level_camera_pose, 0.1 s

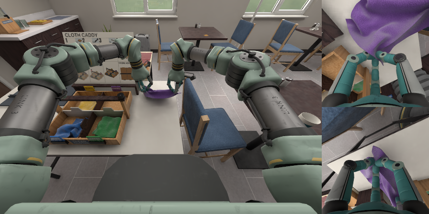R 86 434 523, 0 100 0, -81 0 -58, 0, tips 0 -10 144, 5 5 143, -5 5 143. L -92 414 508, 16 99 0, 99 -16 1, 0, tips 0 9 144, 5 -5 143, -6 -4 143. Base. Head 0 48. Camera 534, 0 75 67, 100 0 0
R521609381500600500419500442000t500500500i500500500m500500500 L477604377516599500599484501000t500500500i500500500m500500500 B500500500 E500500

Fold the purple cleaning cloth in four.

R522603379500600500414500448007t500515492i482488486m517488486 L477599376515599500599485501007t500485491i483512487m519511486
